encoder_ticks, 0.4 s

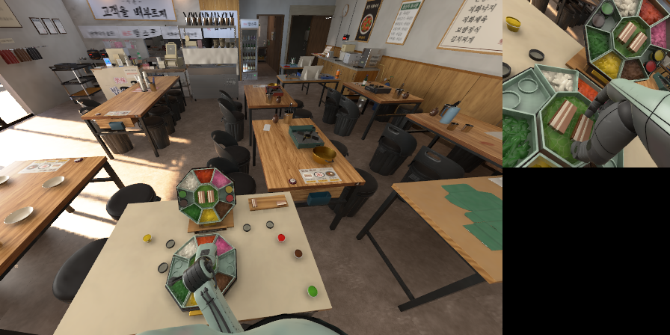R joints -79 -9 120 -20 -80 32, 212 397 859, -1 -1 -100, 71 70 -1, 33, tips 20 20 148, 20 91 149, 8 53 81, -14 50 72. Torso joints 694. Base. Head 38 40. Camera 97 52 1684, 60 47 -64, 61 -79 0
1154,1944,3418,1824,1135,2411,33,20,20,148,20,91,149,8,53,81,-14,50,72,694,0,0,2048,2480,2503

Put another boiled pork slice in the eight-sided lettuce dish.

1154,1943,3416,1824,1138,2413,34,20,19,148,20,92,149,8,53,81,-14,49,72,694,0,0,2048,2479,2503
